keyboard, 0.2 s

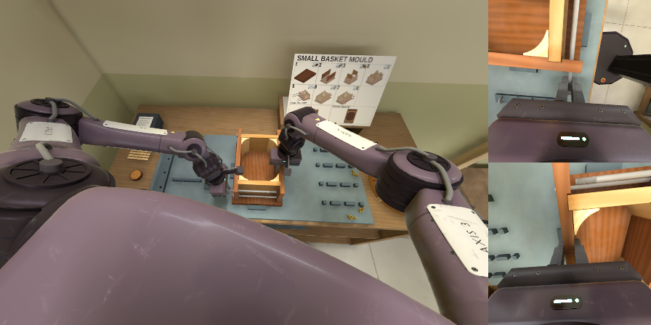R 151 682 351, 0 100 0, -100 0 5, 18. L -66 689 262, 22 97 -1, -4 0 -100, 6. Base. Head 25 60. Camera 823, 0 87 49, 100 0 0

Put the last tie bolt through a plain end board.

R> x18 L> d1 x6
